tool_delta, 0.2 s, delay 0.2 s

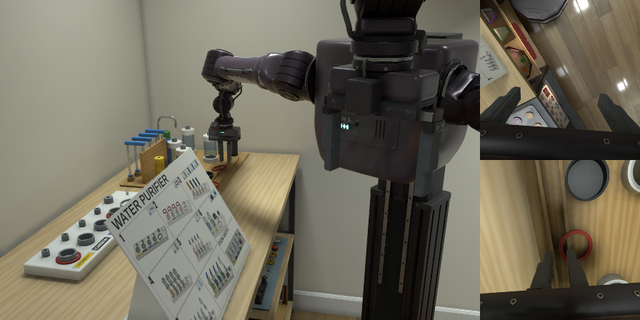R -66 527 1595, 0 100 -1, -96 0 28, 19. L 156 185 501, 0 100 0, 68 0 -73, 110. Base. Camera 1363, -1 32 95, 100 2 0

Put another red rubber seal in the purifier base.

R500499524500499500500 L500500500500500500500 B500500500
